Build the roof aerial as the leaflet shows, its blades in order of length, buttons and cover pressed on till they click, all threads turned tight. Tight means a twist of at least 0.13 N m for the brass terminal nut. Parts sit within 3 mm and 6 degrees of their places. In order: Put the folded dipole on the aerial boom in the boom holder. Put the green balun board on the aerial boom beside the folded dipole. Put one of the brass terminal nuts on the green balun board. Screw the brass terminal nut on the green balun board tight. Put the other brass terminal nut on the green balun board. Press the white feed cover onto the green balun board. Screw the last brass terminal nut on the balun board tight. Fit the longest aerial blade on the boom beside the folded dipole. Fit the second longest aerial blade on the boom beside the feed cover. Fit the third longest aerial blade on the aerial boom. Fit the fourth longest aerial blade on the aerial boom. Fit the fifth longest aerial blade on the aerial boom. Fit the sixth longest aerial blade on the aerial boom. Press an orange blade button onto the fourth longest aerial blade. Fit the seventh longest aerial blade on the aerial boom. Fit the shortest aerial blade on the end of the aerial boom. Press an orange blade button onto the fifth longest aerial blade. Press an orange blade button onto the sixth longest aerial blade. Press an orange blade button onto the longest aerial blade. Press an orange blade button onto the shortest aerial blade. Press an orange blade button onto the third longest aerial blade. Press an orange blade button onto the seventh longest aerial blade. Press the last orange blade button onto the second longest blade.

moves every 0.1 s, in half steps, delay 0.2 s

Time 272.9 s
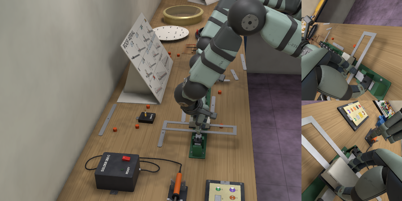C531 R534695534501600505481505402032t513516604i520561605m505561605r491536547e571590581 L530683505499600500453499412014t512479604i513442605m505464562r491466555e553579472

hold
R504504501
R504508501
R502510501
R504514501
R504516501
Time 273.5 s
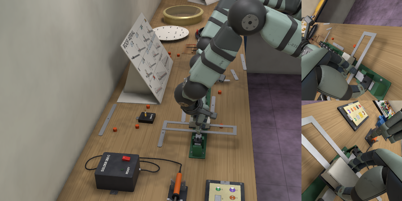C531 R534695534501600504481505402032t513516604i520561605m505561605r491536547e571590581 L530683505499600500453499412014t512479604i513442605m505464562r491466555e553579472

R504518501
R504518501
hold
hold
R503504503t501514498i499494499m500494499
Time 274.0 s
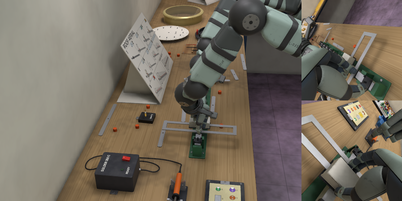C531 R534696534500600504481504402032t513515604i520560605m505560604r491536547e571591581 L531683505499600500453499412014t512479604i513442605m505464562r491466555e553579472

R505496504t500501500i500500501m500500501
R504496501t500499500i500501500m500500499
R504496501m500500499
Rt500500499i500500499m500501499
Rt500499500i500501500m500501500
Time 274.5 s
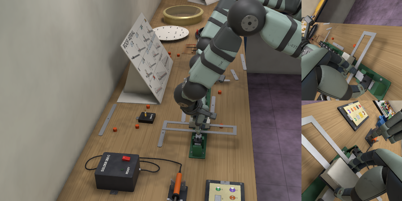C531 R534695534501600504481505402036t513513605i520561606m505561605r491536547e571590581 L530683505499600500453500412014t512479604i513442605m505464562r491466555e553579472

Rt500495500i500505500m500505500
Rt500493500i500510500m500508501r500499504
Rt500495500m500508501r500499505
Ri500505500r500500505
Rr500499505
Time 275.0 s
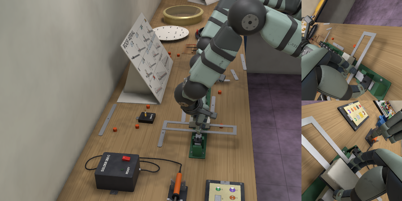C531 R534695534501600505481505402045t513509604i520567605m506566605r492536547e571589581 L530683505499600500453499412014t512479604i513442605m505464562r491466555e553579472

Rm500501500
Rt500501500r500499503
hold
R503500503
hold
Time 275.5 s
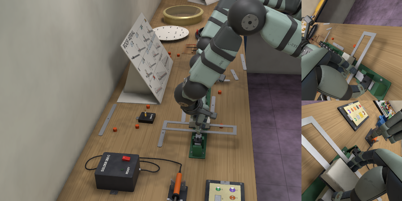C531 R534695534501600505481505402053t513506604i520572605m506571605r492534555e571589581 L530683505499600500453499412014t512479604i513442605m505464562r491466555e553579472

hold
R502500501
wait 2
R502482501
R502466501
R502456501497500501500
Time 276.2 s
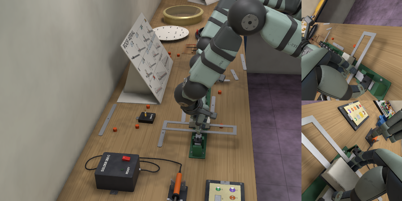C531 R534695534501600505481505402052t513507604i520572605m506571605r492534555e571590581 L530683505499600500453499412014t512479604i513442605m505464562r491466555e553579472

R503454499496500500500
R503460499493500502500
R502472501493500502500
R502484501
R502494501
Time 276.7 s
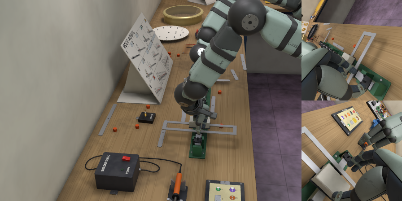C531 R534685534500600502481502402052t513507604i520572605m506571605r492534555e574582583 L530683505499600500453499412014t512479604i513442605m505464562r491466555e553579472

hold
hold
Ri500501500
Rt500496501i498505501m499490497
Rt500490500i496512500m499474484
Rt500485499i494514499m499469468
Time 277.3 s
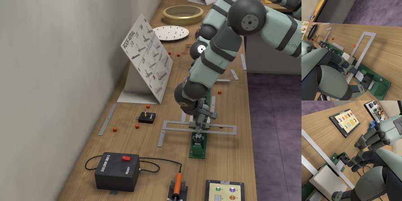C531 R534683534500600500481500402052t513507604i520572605m506571605r492534555e575582584 L530683505499600500453499412014t512479604i513442605m505464562r491466555e553579472

Rt500487498i495511498m500477465
Ri498506499m500491477
Ri498502499m501497488
Rm501500494
hold
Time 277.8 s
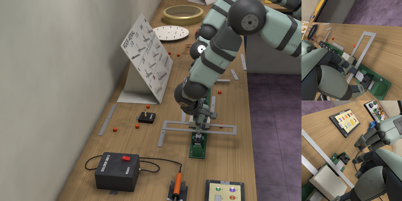C531 R534683534500600500481500402059t513491603i514588604m505537568r492534555e575582584 L530683505499600500453499412014t512479604i513442605m505464562r491466555e553579472

hold
hold
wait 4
R501482503498506499500t500503501i500499500
R500462504498512499500t500509500i500496500
R502442507500518500500t500512496i500494496
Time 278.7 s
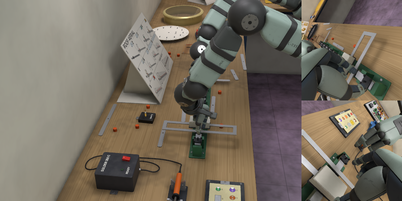C531 R534683534500600500481500402059t513490603i513585605m506537562r492534555e575582584 L530683505499600500453499412014t512479604i513442605m505464562r491466555e553579472

R503428510502524501500t500513490i500493491
R501408513500530500500t500511488i500493489
R500394515500534500500t500510490i500494488
R499388523500536500500t500510495i500493493
R497386535500540500500t501510498i501491496
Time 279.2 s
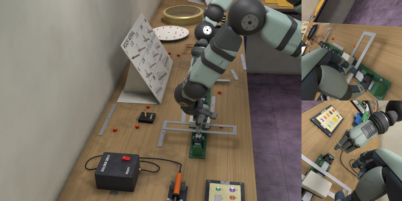C531 R533663537501600499459500409035t513508594i513572597m506537562r492534555e584569587 L530683505499600500453499412014t512479604i513442605m505464562r491466555e553579472

R493402562500542500500t501505499i501491499
R492428587500540500500t501502500i501495500
R487456609500540500500i500497500
R485482619500540500500e530500548
R484500623500542500500t500501500i500499500
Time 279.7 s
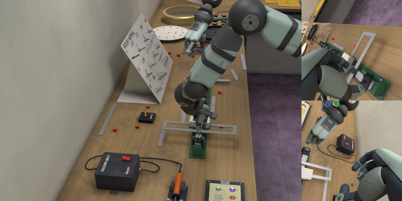C531 R531638553500600499428500430019t514517590i514561591m506537562r492534555e603553593 L530683505499600500453499412014t512479604i513442605m505464562r491466555e553579472

R484514618500542500500i500497499
R486540606502540501500t500505499i501493498m500499498r500500498
R490570586502540501500t500501500i500499500m500499500r500500501
R494598560500542500500i500502501r500500501
R495614535500540500500r500500501
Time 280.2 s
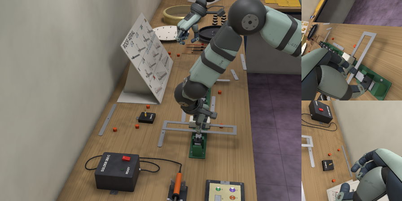C531 R527644584500600499407500463014t514520590i515556590m506537561r492534554e609555604 L530683505499600500453499412014t512479604i513442605m505464562r491466555e553579472

R497620518502540501500
R499620513502540501500
R500618511502538501500
R500618511500536500500
R501606509499522502500
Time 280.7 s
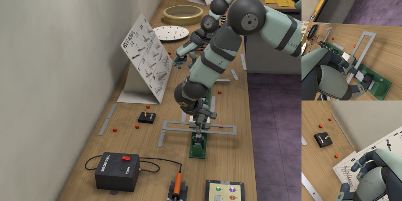C531 R525672592501600499400501497016t514519591i514559592m506536562r492534556e593568605 L530683505499600500453499412014t512479604i513442605m505464562r491466555e553579472

R501594509
R499578508
R502564507
R501544503
R502528501
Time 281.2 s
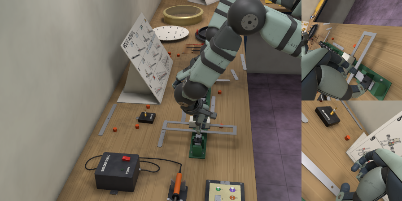C531 R525702595500600499401500514016t514519591i514559592m506536562r492534556e579588604 L530683505499600500453499412014t512479604i513442605m505464562r491466555e553579472

R502514501
hold
hold
hold
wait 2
R501496498
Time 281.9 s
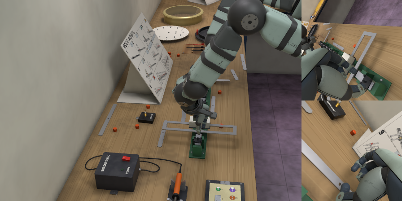C531 R525707596500600499401500514016t514519591i514559592m506536562r492534556e577594604 L530683505499600500453499412014t512479604i513442605m505464562r491466555e553579472

hold
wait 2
R504506500
R504516500
R504522501
R504522501
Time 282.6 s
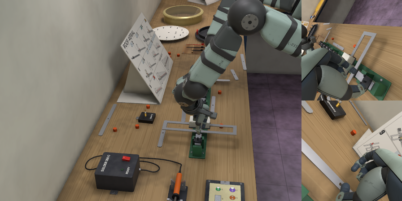C531 R525708595500600499401500514016t514519591i514559592m506536562r492534556e577595604 L530683505499600500453499412014t512479604i513442605m505464562r491466555e553579472

R504522501
R503518499
R503514499
R503508499500502500500
hold
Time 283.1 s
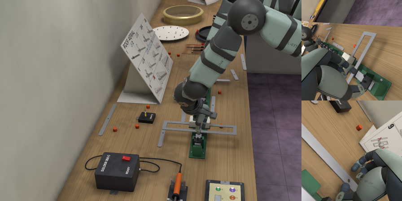C531 R525714596500600499401500514016t514519591i514559592m506536562r492534556e575600604 L530683505499600500453499412014t512479604i513442605m505464562r491466555e553579472

hold
Ri499501501
R503504499
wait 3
Ri499502501
hold
hold
Rt500503500i500497501
Rt501505500i501496501
hold
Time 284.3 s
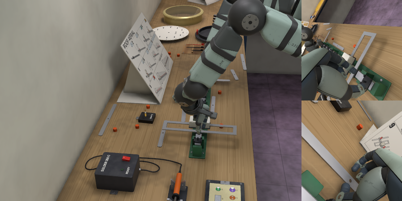C531 R525715596500600499401500514016t514519590i514559591m506536562r492534556e575601604 L530683505499600500453499412014t512479604i513442605m505464562r491466555e553579472

Ri500496500
R506504500t500502500i500496500
Ri500496501
Rt500502500i500496501
Rt500503501i500496501
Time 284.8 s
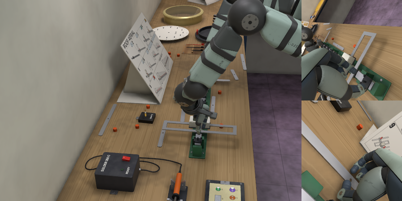C531 R525715596500600499401500514008t515524590i515553591m506536562r492534556e575601604 L530683505499600500453499412014t512479604i513442605m505464562r491466555e553579472

R504506500i500496501
Rt500499500i500499500
R506506500t500502499i500498499m500500499r500500498
R506504500t500503498m500500497
Ri501497499r500500497
Rm500500497
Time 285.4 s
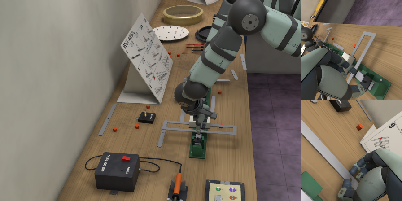C531 R525715596499600499401500515005t514525590i515550591m506536562r492534555e575601604 L530683505499600500453499412014t512479604i513442605m505464562r491466555e553579472

Rm500500497r500500498
hold
Ri500496499m500500498r500500498
R504496500 L507494494
R504486500 L514486482
R503468499t501504499m500501499r500501499 L525484465
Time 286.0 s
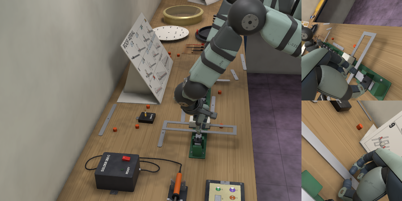C531 R525715596500600499401500515005t514526590i516550591m506536557r492534551e575601604 L530683505499600500453499412014t512479604i513442605m505464562r491466555e553579472

R503448499t501505499i501495498m500501498r500501498 L538490448
R501428498 L542496441
R501412498 L540500443
R502400494501492498500m500501498r500501498 L531506454
R502392484501478498500 L521512469
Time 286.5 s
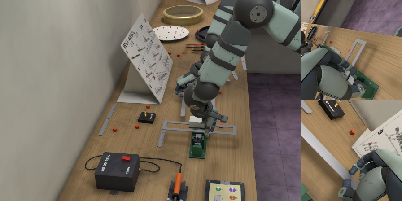C531 R525704596500600499401500514005t515526591i515550592m506537555r492535549e578591604 L537680495499600500453499412014t512479604i513442605m505464562r491466555e556574468

R504404463500466500500 L513512484
R504420435500456500500 L507506494
R507446410500450500500 L503502499
R509474396500450500500
R507490389500450500500
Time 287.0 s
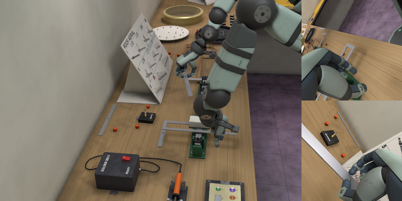C531 R525679587500600500400500491006t515526591i515550592m506538553r492536547e588571603 L542683488499600500453499412014t512479604i513442605m505464562r491466555e556574465

R508498387501448498500
R509500385500448500500
R509500385498450499500e474518462
R510498388498450499500
R508498392500450500500
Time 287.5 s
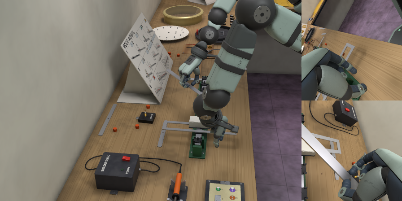C531 R527675558501600500416501445006t515526591i515550592m506538553r492536547e584570592 L542683488499600500453499412014t512479604i513442605m505464562r491466555e556574465

R509504390500450500500
R509514390498450499500
R509532400498450499500t501506497
R507552417500452500500
R506562436500460500500
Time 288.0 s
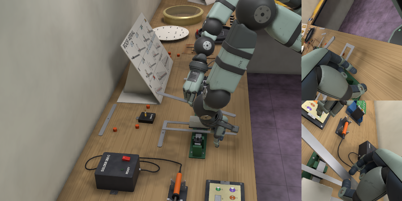C531 R529676530501600501447501415006t515526591i515550592m506538553r492536547e577576578 L542683488499600500453499412014t512479604i513442605m505464562r491466555e556574466

R505562459497472501500
R504552478497484501500
R504536491
R504520495
R503508499
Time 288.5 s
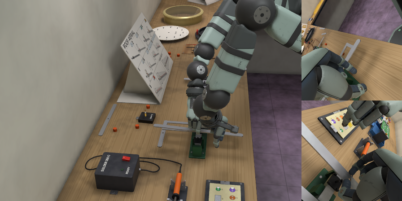C531 R530691512501600500480500402006t515526591i515550592m506538553r492536547e570593567 L542683487499600500453499412014t512479604i513442605m505464562r491466555e556574466

hold
hold
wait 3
R503498503
hold
hold
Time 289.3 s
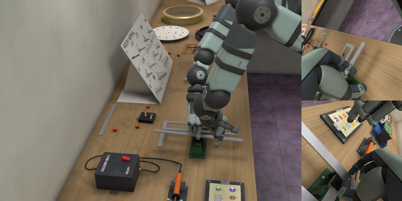C531 R530695510501600500482500402006t515526591i515550592m506538553r492536547e569596566 L542683488499600500453499412014t512479604i513442605m505464562r491466555e556574465

hold
R503500503503498499500
R503502503503496497500
R505504504504496495500
R505506504505496493500
R503506503
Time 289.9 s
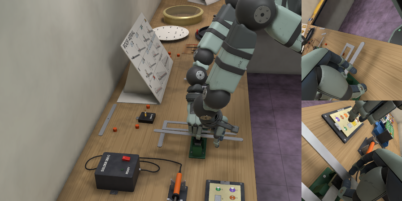C531 R530696511502600501483502401006t515526591i515550592m506538553r492536547e569596566 L542683488499600500453499412014t512479604i513442605m505464562r491466555e556574465

R504508501501498498500
R504510501
R502510501
R501510503
R504508501
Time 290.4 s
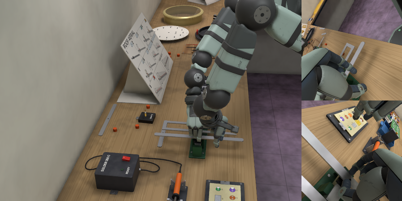C531 R530698511506600504485504401006t515526591i515550592m506538553r492536547e568599565 L542683488499600500453499412014t512479604i513442605m505464562r491466555e556574465

R504506501
Rt499506497
R502498501
R504498501
hold
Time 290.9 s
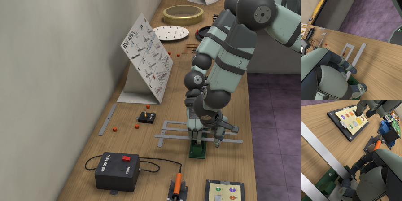C531 R530700511505600503485504401006t515525591i515550591m506538553r492536547e568600565 L542683488499600500453499412014t512479604i513442605m505464562r491466555e556574466

hold
hold
hold
hold
R503498503t500503499i500498499
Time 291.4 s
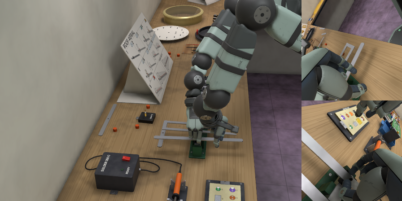C531 R530700511506600504485504401006t514526591i515550591m506538553r492536547e568600565 L542683488499600500453499412014t512479604i513442605m505464562r491466555e556574466

Rt500499500i500501500
hold
R502496501i500501500
Rt500498500i500501500
Rt500496500i499505500m500499503r500499503
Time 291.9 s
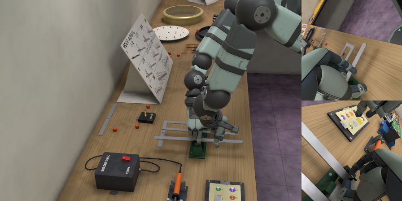C531 R530700511506600504485504401007t514525591i515551591m506538553r492536547e568600565 L542683488499600500453499412014t512479604i513442605m505464562r491466555e556574465

Rt500495500i499507500m500500505r500499504
Rt500497500m500500505r500499504
Rt500499500m500500505r500499505
Rm500499504r500499504
R504492501t500498500i500502500m500499504r500499503
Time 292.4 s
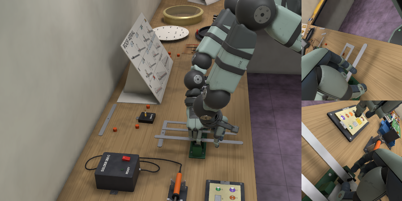C531 R530699511506600504485504401015t514521591i514557592m506538558r492535551e568600565 L542683488499600500453499412014t512479604i513442605m505464562r491466555e556574465

R504476501r500500502
R496462509500508500500
R485460526499526502500
R474468545501544503500
R463480561501560503500
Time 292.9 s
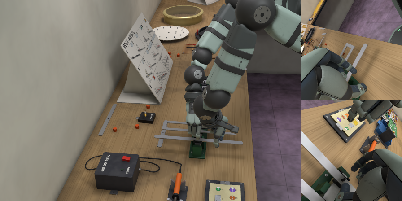C531 R529694512506600503481504402017t514519591i514560592m506537562r492534555e569596565 L542683487499600500453499412014t512479604i513442605m505464562r491466555e556574465

R458490567500566504500
R458496569500568504500
R458496569500568504500
R458498567501568503500
R458504567501568503500
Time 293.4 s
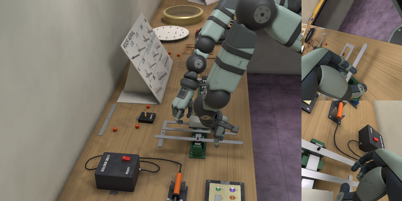C531 R518690529504600501429504429017t514519591i514560592m506537562r492534555e571588574 L542683488499600500453499412014t512479604i513442605m505464562r491466555e556574465

R458512567500568504500
R460522564500566504500
R464536559500568504500
R471546547501562503500
R480550533501550503500
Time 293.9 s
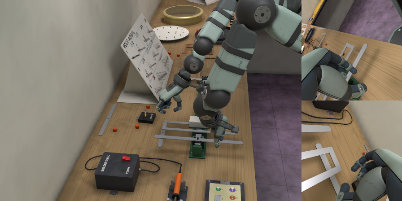C531 R506694547502600499401502485017t514519591i514560592m506537562r492534555e570591576 L542683488499600500453499412014t512479604i513442605m505464562r491466555e556574465

R490548520501534503500
R495536513
R497522507
R500508504
R504502501500500500500
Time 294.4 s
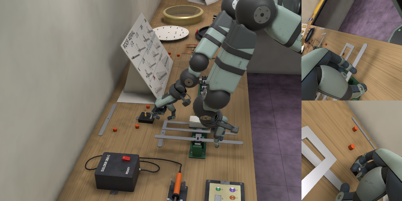C531 R502706554500600500402501518017t514519591i514560592m506537562r492534555e567604572 L542683487499600500453499412014t512479604i513442605m505464562r491466555e556574465

R502498501
hold
R502500501
R503508497
R505516493
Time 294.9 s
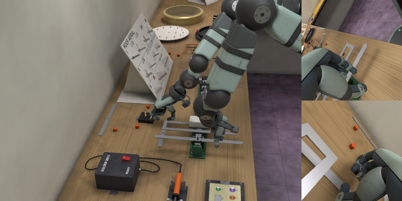C531 R502707554501600500402501518017t514519591i514560592m506537562r492534555e567605572 L542683488499600500453499412014t512479604i513442605m505464562r491466555e556574465

R505520493
R504522495
R501520496499500502500
R503518499
R502512501
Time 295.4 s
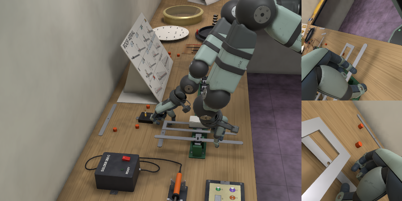C531 R502712552501600500402501518017t514519591i514560592m506537562r492534555e567609570 L542683488499600500453499412014t512479604i513442605m505464562r491466555e556574465

R504508501
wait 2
Rt500503500i500498500
Rt500505500i500496500
R504504500
Ri500496501
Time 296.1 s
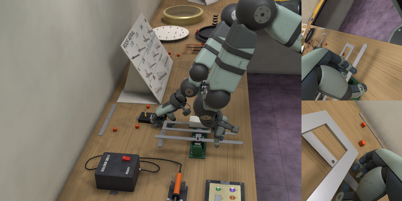C531 R502715552500600500402500518016t514519590i514559591m506537562r492534555e567612570 L542683488499600500453499412014t512479604i513442605m505464562r491466555e556574465

Ri500496501
R504504501t501502500i501496501
Rt501502500i501496500
Rt500503500i500496500
Ri500496501
